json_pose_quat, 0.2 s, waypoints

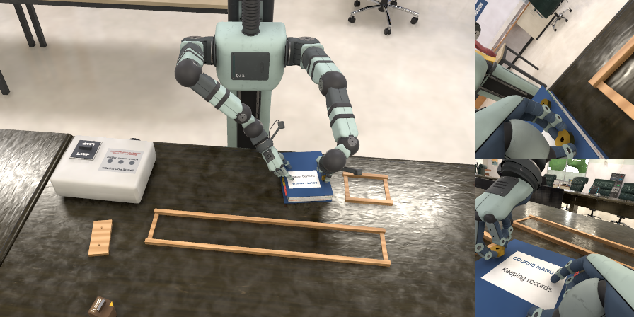R 494 142 44, -3 65 -76, 100 7 2, 25, tips 17 16 104, 15 71 106, 5 37 56, -8 34 51. L 524 264 52, 1 0 -100, 100 3 1, 16, tips 15 -24 104, 20 -52 105, 6 -53 104, -9 -36 46. Base. Camera 1559 -21 1170, -71 -1 -71, -2 100 0
{"right": {"position": [0.494, 0.142, 0.044], "rotation": [0.246, -0.637, -0.689, -0.243], "gripper": 0.025, "thumb": [0.017, 0.016, 0.104], "index": [0.015, 0.071, 0.106], "middle": [0.005, 0.037, 0.056], "ring": [-0.008, 0.034, 0.051]}, "left": {"position": [0.524, 0.264, 0.052], "rotation": [0.004, 0.697, 0.717, 0.004], "gripper": 0.016, "thumb": [0.015, -0.024, 0.104], "index": [0.020, -0.052, 0.105], "middle": [0.006, -0.053, 0.104], "ring": [-0.009, -0.036, 0.046]}, "base": [0.000, 0.000, 0.000]}

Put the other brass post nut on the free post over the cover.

{"right": {"position": [0.490, 0.143, 0.034], "rotation": [0.249, -0.638, -0.691, -0.230], "gripper": 0.036, "thumb": [0.013, 0.006, 0.105], "index": [0.013, 0.072, 0.106], "middle": [0.006, 0.037, 0.057], "ring": [-0.008, 0.035, 0.050]}, "left": {"position": [0.525, 0.263, 0.052], "rotation": [0.002, 0.831, 0.556, 0.005], "gripper": 0.001, "thumb": [0.013, -0.034, 0.101], "index": [0.019, -0.048, 0.104], "middle": [0.005, -0.048, 0.103], "ring": [-0.009, -0.035, 0.047]}}
